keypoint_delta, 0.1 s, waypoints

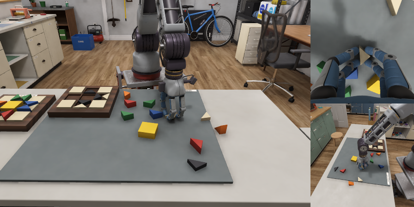R 61 416 638, 0 100 0, 39 0 -92, 13, tips 18 -14 146, 18 14 146, -18 13 146, -18 -14 147. Camera 443, 0 50 86, 100 0 0

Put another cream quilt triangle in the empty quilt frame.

R499499500503500494498500505t500501500i500496500m500497500r500504500
